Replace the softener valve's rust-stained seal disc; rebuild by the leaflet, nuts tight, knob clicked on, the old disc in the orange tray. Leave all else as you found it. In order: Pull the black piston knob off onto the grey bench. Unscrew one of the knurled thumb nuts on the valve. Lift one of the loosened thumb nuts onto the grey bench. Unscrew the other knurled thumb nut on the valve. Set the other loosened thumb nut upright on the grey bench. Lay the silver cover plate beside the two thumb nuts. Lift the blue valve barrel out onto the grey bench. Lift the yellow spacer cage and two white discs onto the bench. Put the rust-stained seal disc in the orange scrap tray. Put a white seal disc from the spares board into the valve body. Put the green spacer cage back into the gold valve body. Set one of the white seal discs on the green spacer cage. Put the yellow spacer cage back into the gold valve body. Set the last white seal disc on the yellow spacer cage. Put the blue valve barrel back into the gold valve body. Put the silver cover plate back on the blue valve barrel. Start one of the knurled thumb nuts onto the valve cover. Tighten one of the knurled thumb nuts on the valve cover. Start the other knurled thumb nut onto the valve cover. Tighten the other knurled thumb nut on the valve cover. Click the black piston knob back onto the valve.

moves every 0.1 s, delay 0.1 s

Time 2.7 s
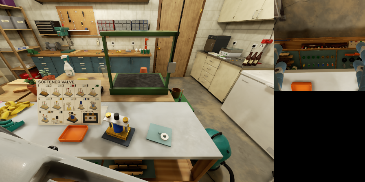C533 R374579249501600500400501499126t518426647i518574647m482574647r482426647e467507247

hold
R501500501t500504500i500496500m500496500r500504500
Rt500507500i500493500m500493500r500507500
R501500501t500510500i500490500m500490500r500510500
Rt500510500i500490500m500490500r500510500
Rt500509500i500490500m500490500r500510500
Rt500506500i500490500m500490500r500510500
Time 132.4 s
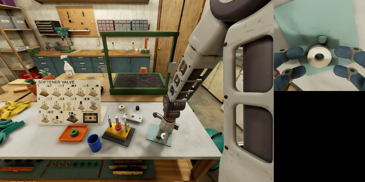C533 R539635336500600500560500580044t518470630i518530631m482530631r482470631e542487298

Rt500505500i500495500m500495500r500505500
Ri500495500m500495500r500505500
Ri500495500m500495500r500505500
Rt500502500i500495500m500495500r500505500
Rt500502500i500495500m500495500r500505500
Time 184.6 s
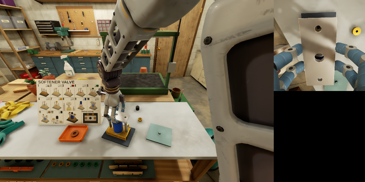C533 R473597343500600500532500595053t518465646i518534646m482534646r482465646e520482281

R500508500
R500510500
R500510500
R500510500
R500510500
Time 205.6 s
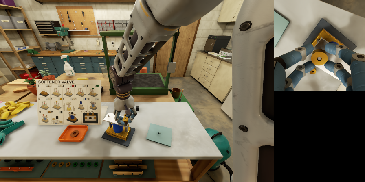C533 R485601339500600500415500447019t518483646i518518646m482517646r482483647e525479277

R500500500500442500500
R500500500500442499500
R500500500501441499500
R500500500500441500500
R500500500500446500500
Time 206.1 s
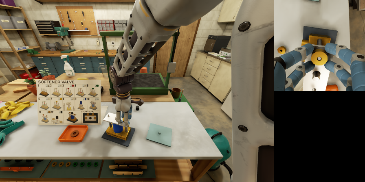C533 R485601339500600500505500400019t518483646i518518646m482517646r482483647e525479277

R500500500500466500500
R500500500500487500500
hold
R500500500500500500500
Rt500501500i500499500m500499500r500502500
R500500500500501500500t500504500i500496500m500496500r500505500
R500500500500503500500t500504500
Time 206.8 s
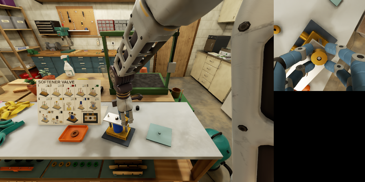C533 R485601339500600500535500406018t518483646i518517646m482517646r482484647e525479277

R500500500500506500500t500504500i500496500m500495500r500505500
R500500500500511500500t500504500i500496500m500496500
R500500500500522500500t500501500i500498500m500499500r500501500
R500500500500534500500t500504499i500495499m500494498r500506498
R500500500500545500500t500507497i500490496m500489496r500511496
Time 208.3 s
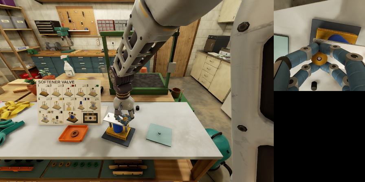C533 R485601339500600500406500534000t519493645i518507645m482507645r482494646e525479277

R500499500500558500500t499501500i500498500m500497499r500504499
R500500500500558501500t499500500i500499500m500498499r500503499
R500500500500558501500i501500500r500502499
R500500500499558501500m500499500
R500500500499558500500t499500500i500501500r500501499
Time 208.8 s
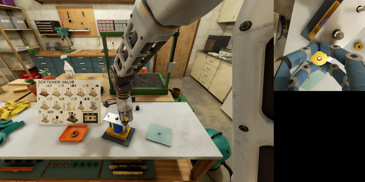C533 R485601339500600500483500598001t518491646i518508646m482508646r482493646e525479277

R500500500500558500500m500499500
R500500500500557500500t500499500
R500500500500557501500r500501500
R500500500500558501500i500501500
R500499500500558500500
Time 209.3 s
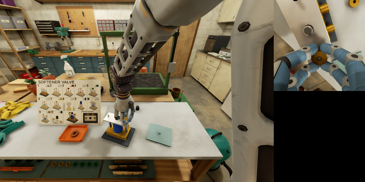C533 R485601339500600500576500565002t519491646i518509646m482508646r482492646e525479277

R500500500499558500500m501500500r500501500
R500500500500558500500
R500500500500558500500
R500500500500558500500
R500500500500554500500
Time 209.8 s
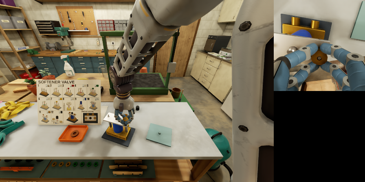C533 R485601339500600500594500466003t519490646i518509646m482509646r482493647e525479277

R500500500500535500500
hold
hold
hold
R500499500500496500500r500500499
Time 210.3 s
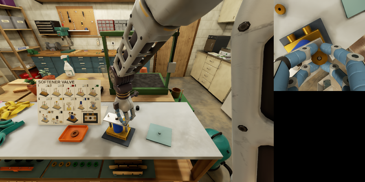C533 R485601339500600500573500431003t519490646i518509646m482509646r482492647e525479277

R500499500500491500500r500501500
R500500500500479500500t500499500m500501500r500499500
R500500500500467500500i500501500
R500500500500454500500t500498500i500501500m500502500r500499500
R500500500500445500500t500498500i500501500m500503500r500499500
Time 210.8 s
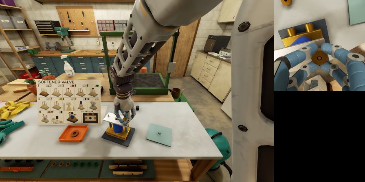C533 R485601339500600500593500462006t519490646i518511646m482509646r482491647e525479277

R500500500501440500500t500494500i500505499m500507500r500495499
R500500500501439500500t500492500i500507499m500510500r500492499
R501500500500439500500t500493500i500506500m500510501r500493500
R501500500500439499500t500498501i500502501m500504501
R500500500500439499500t500501500m500500501
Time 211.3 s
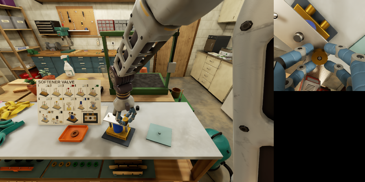C533 R485601339500600500577500564021t519481646i518518646m482519646r482483646e525479277

R499500500500440500500m500498500
R500500500500440500500
R500500500500439500500
R500500500500439500500
R500500500500440500500
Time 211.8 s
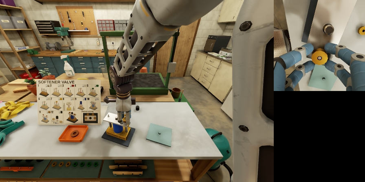C533 R485601339500600500478500598019t519483646i518517647m482518647r482483647e525479277

R500500500501440500500
R500500500501439500500
R500500500500439499500
R500500500500439499500
R500500500500439500500
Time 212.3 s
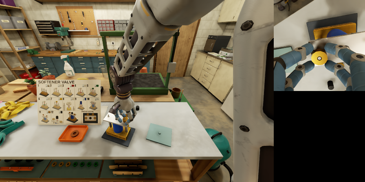C533 R485601339500600500403500525019t519483646i518517647m482518647r482483647e525479277

R500500500500440500500
R500500500500440500500
R500500500501439500500
R500500500501439500500
R500500500501440499500
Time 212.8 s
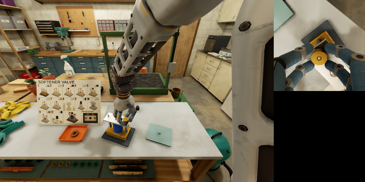C533 R485600339499600500434500425019t519483646i518517647m482518647r482483647e525479277

R500500500500440499500
R500500500500443499500
R500500500500463500500
R500500500
hold
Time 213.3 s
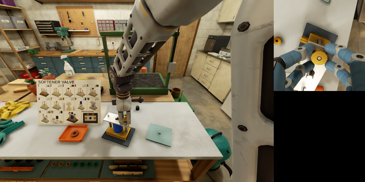C533 R485600339500600500515500401019t519483646i518517647m482518647r482483647e525479277

hold
R500500500500501500500t500503500i500497500m500496500r500504500
R500500500500502500500t500504500i500495500m500495500r500505500
R500500500500506500500t500504500i500495500m500495500r500505500
R500500500500512500500t500504500i500495500m500495500r500505500
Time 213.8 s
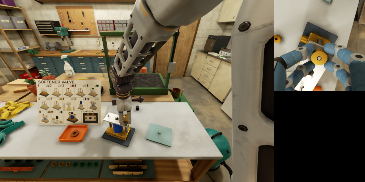C533 R485601339500600500513500401012t519486646i518514647m482514647r482486647e525479277

R500500500500523500500t500504500i500495500m500495500r500505500
R500500500500534500500t500504500i500495500m500494500r500505500
R500500500500545500500t500504501i500495500m500494500r500506500
R500500500500553500500t500504500i500495500m500494499r500505500
R500500500500557500500t500505500
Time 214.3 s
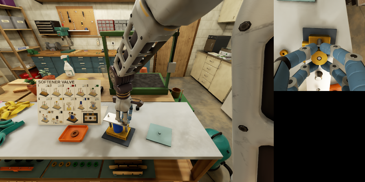C533 R485600339500600500456500410002t519491647i518508647m482509648r482492647e525479277

R500500500500558501500t500504498i500494497m500492497r500507497
R500500500500558501500t500507497i500489495m500487495r500512495
R500500500499558501500t499507497i500489495
R500500500499557500500
R501500500499558500500r500511495
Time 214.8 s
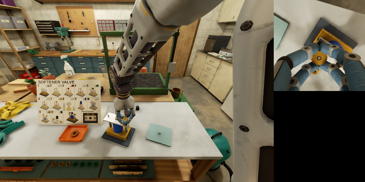C533 R485600339500600500400500493000t519493647i518507647m482507648r482493647e525479277

R500500500500558500500
R500500500500558501500
R500500500500558501500
R500500500500558500500
R500500500499558500500
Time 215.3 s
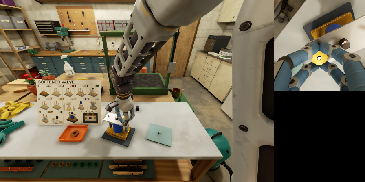C533 R485601339500600500444500583000t519493647i518507647m482507648r482493647e525479277

R500500500499556501500
R500500500500546501500
R500500500500535500500
R500500500500530500500
R500500500500529500500
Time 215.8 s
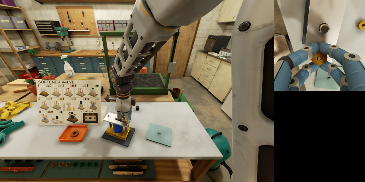C533 R485601339500600500523500597000t519493647i518506647m482507648r482494647e525479277

R500499500500529500500
R500500500500529500500
R500500500500529500500
R500499500500528500500
R500500500500499500500t500508496i500493497m500487494r500508497
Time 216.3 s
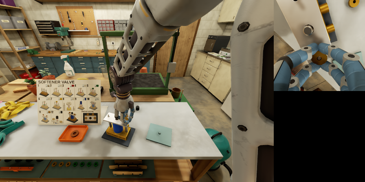C533 R485601339500600500569500573000t519491647i518505646m482508648r482495647e525480277

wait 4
Rt499507497m500489495r500508496
R500501500t500503499i500497499m500495498r500504499
Rt500499500i500501500m500501500r500500501
R500500500r500499500
R500493500t500499500i500501500m500501500
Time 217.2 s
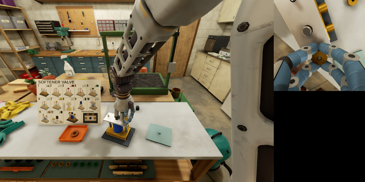C533 R485601339500600500564500577000t519491647i518507647m482509648r482494648e525479277

R500486501500498500500t500499500i500501500r500498500
R499478506500490500500t500498500i500502500m500502500r500498500
R498477514500480500500t500495499i500506499m500506499r500494499
R497485527500468500500t499492499i500509499m500508499r500491499
R495495540500458500500t499490500i500511500m500509499r500489499
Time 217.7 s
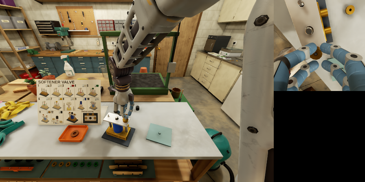C533 R484592345500600500541500591011t519486646i518512646m482514647r482488647e526479277

R494508546500452500500t499489500i500511500m500510499r500488499
R494517546501450500500t500492500i500510500m500509500r500490500
R494526543501449500500t500496500m500506500
R495532539501448500500
R496539533501448500500
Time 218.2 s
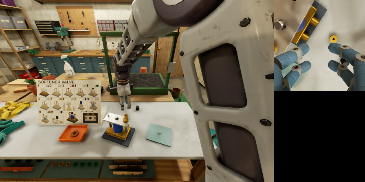C533 R481601367500600499453500589034t518475647i518525646m482525647r482475647e519490297

R497543526501449500500
R497546519501450500500
R498545512501453500500
R499537506501462500500
R500527502501473500500
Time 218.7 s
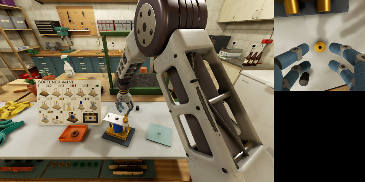C533 R480624377500600500403500524035t518475647i518525646m482525647r482475647e513502311

R500514501501485500500
hold
hold
hold
R499513500t500502500i500499500m500498500r500502500
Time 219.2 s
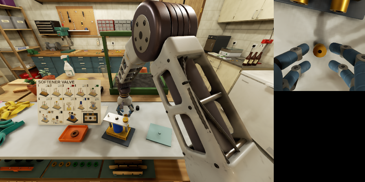C533 R480627377500600500401500511035t518475647i518525646m482525647r482475647e512504313

R499524500t500505500i500495500m500495500r500505500
R499521500t500505500m500495500
Rt500505500i500495500m500495500r500505500
R500501500500500500500t500505500i500495500m500495500r500505500
Rt500505500i500495500m500495500r500505500
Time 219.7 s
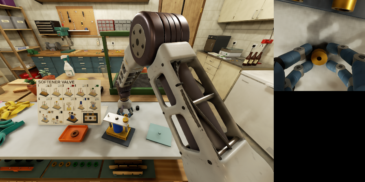C533 R479634377500600500401500511022t518482647i518520646m482519647r482481647e510507316

Rt500505500i500495500m500495500r500505500
Rt500505500i500495500m500495500r500505500
Rt500505500i500495500m500495500r500505500
Rt500505500i500495500m500495500r500505500
Rt500505500i500495500m500494500r500505500
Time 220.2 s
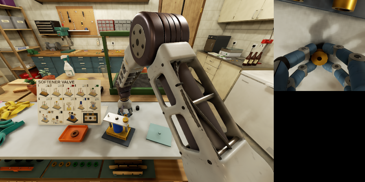C533 R479634377500600500401500511007t518489647i518513647m482512647r482488647e511507316

Rt500501500i500499500m500494500r500505500
Rt500502499i500497499m500497499r500503499
R500499500t500505498i500493497m500494497r500506497
R500496500t500504498i500494497m500495497r500505497
R500490500500498500500
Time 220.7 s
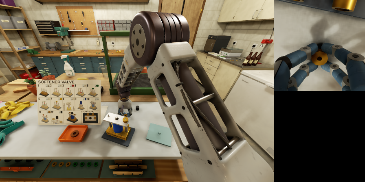C533 R479634377500600500401500511003t519492646i518511646m482508646r482491646e511507315

R500482500500490500500m500497499
R499474499500479500500t500503499i500496499m500497499r500504499
R498463497500465500500
R496455495500455499500
R494451491500450499500i500495498m500496498r500504498
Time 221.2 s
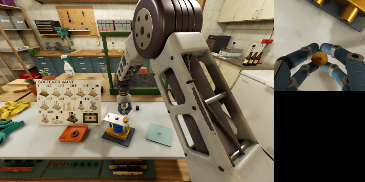C533 R478618376500600500406500465001t519493646i518510646m482508646r482492646e513500308

R491453486500449499500t499503499m500495498r500504498
R487456479500448500500
R483460473500448500500
R479468467500448499500
R476477463500449499500
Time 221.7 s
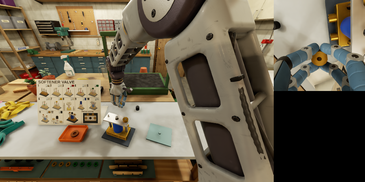C533 R471596364500600501473501404001t519493646i518509646m482507646r482492646e516489294

R474489461500451500500
R476497463499454500500
R482504472499464500500
R488506482500476500500
R495505491500488500500i500496499m500497499r500503499
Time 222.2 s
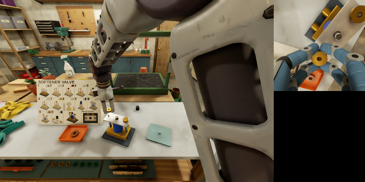C533 R461595348500600500543500410001t519493646i518509646m482507646r482492646e513486285

hold
hold
hold
R500501501
R500503501
R500505500
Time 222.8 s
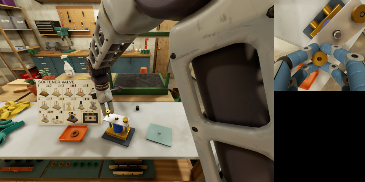C533 R460596347500600500546500411001t519493646i518509646m482507646r482492646e513486285

R500507500
R500508500
R500509500500501500500
R500507500500506500500
R500504500500514500500
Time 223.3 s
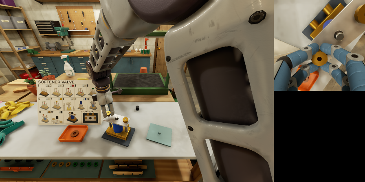C533 R460599347500600500545500411001t519493646i518509646m482507646r482492646e511487286

R500501500500532500500
R500500500500550500500
R500499500500559501500
R500500500500561501500
R500500500500561500500
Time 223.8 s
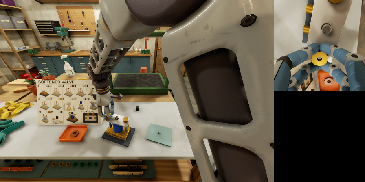C533 R460600347500600500471500404000t519493646i518509646m482508646r482492646e511487286

R500500500499561500500t500503499i500495499m500495498r500505499
R500500500499561501500
R500500500500561501500
R500500500500561500500
R500500500499560500500
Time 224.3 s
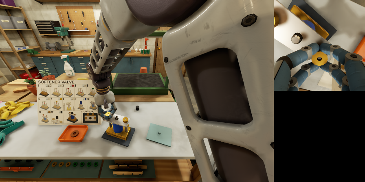C533 R460600347500600500402500483000t519493646i518508646m482508646r482493646e511487287

R500500500499560501500
R500500500500561500500
R500500500500561500500
R500500500500561500500
R500500500500561501500
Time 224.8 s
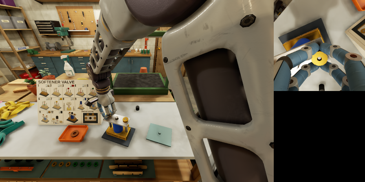C533 R460600347500600500440500580000t519493646i518508647m482508646r482493646e511487287

R500500500500561501500
R500500500500561500500
R500500500499561500500
R500500500499561500500
R500500500500561500500
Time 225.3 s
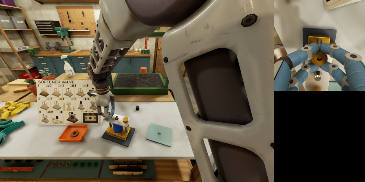C533 R460600347500600500544500590000t519493647i518508647m482508646r482493646e511487287

R500500500500561500500
R500500500500561501500
R500500500500561500500
R500500500500561500500
R500500500500561500500
